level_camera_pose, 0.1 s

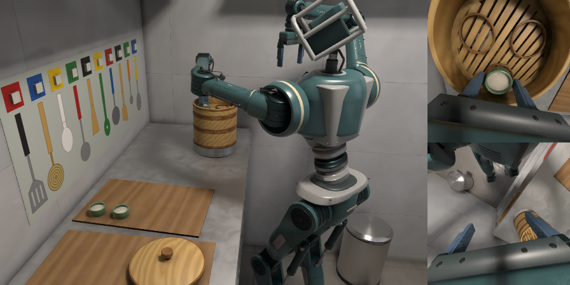R 315 261 1378, 0 100 0, -80 0 -60, 110. L -43 485 1499, 0 100 0, -29 0 -96, 62. Base. Camera 711, 0 41 91, 100 -1 0
R579565594500600500420500440110 L489621625500600500471500404062 B500500500

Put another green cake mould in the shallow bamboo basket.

L489621625500600500471500404068
